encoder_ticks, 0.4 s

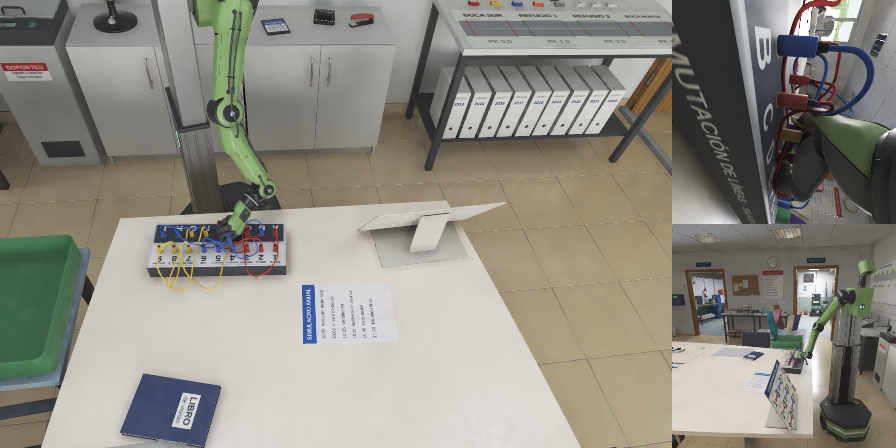R joints -27 29 46 -82 84, -143 -503 68, -83 22 -51, -29 -96 6, 6, tips 16 32 105, 18 63 107, 7 44 70, -10 41 62. Torso joints 901. Base. Camera -252 -1525 1358, 30 56 -77, 92 -38 8
1744,2382,2572,1121,3008,6,16,32,105,18,63,107,7,44,70,-10,41,62,901,0,0,2048

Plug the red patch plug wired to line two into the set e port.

1731,2384,2596,1101,3007,19,19,24,107,17,70,108,6,44,74,-10,40,66,902,0,0,2048
